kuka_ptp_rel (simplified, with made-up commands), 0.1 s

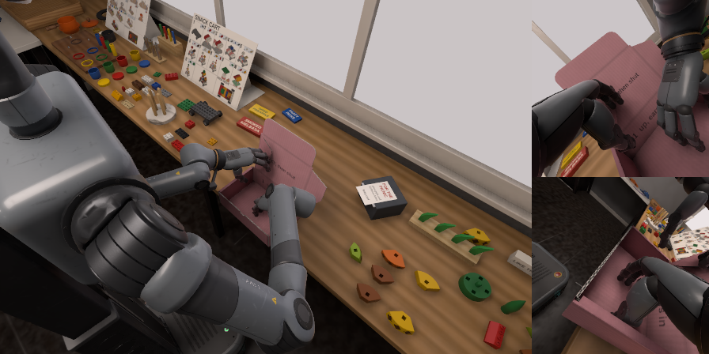R joints 23 39 -55 97 72 -55 -57, 425 -61 819, 1 0 -100, -12 99 0, 71, tips 17 3 124, 28 91 125, 6 91 124, -17 93 121. L joints -28 -4 -32 114 -19 -30 3, 463 51 929, 41 -12 -90, -86 27 -43, 68, tips 16 -5 124, 27 -88 125, 6 -90 124, -16 -87 121. Torso joints 798. Base. Camera 95 -462 1710, 39 48 -79, 78 -63 0

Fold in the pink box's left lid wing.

R: GRIP(74.2)
L: PTP_REL {A1 -1.91, A2 2.55, A3 -1.52, A4 1.40, A5 -2.51, A6 0.95, A7 3.60}
L: GRIP(67.3)
